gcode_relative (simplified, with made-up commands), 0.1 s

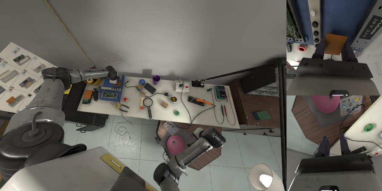R 384 -277 169, 0 0 -100, 34 94 0, 30. L 453 477 81, 0 1 -100, 90 43 0, 46. Base. Head 32 68. Camera 208 30 868, 32 20 -93, 53 -85 0

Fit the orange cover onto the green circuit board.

T2 G91 G1 X-18.0 Y-0.1 Z-0.8 A0.0 B0.0 C0.0 S36.4
